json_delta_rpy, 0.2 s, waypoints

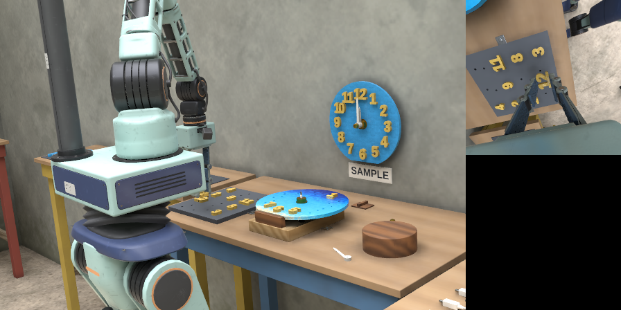R 343 269 77, 0 0 -100, -100 -5 0, 29. Base. Camera -623 -1126 535, 60 77 -21, 77 -63 -8

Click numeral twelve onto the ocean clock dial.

{"arm": {"position": {"x": 21.1, "y": -27.8, "z": 33.3}, "rotation": {"roll": -0.2, "pitch": 0.2, "yaw": 0.0}, "grip": 0.01}, "base": {"forward": -0.1, "left": 0.0, "turn_left": 0.0}}
